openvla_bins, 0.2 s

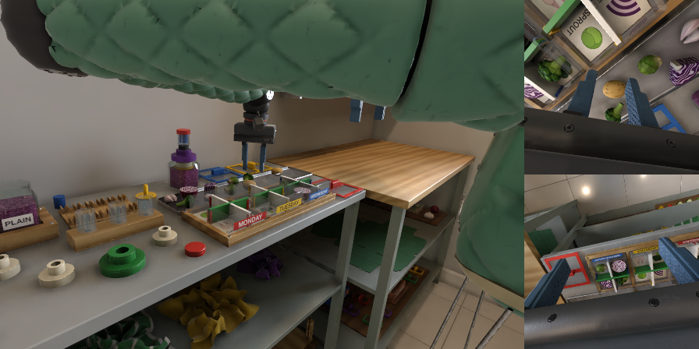R 237 -132 678, -6 96 29, -69 17 -71, 110. L -25 -23 873, -6 96 28, -99 -9 10, 36. Base. Camera 1164, 6 -96 -29

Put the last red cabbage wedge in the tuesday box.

128 128 128 128 128 128 255 94 127 125 130 101 121 84 128 128 128
